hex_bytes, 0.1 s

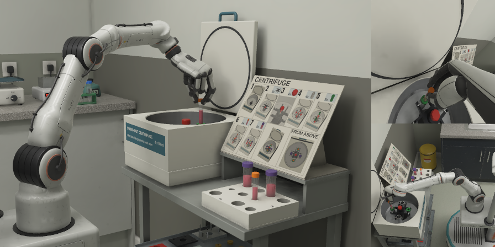R 55 260 1858, 10 97 21, 93 -1 -37, 13, tips 22 50 176, 34 84 178, 9 84 178, -14 61 79, -31 59 72. Base. Camera 531, 0 19 98, 100 0 0

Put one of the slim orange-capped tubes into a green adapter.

7CD7FC8C7800800800FFE800800800800800800800800800800800800800800800800800800
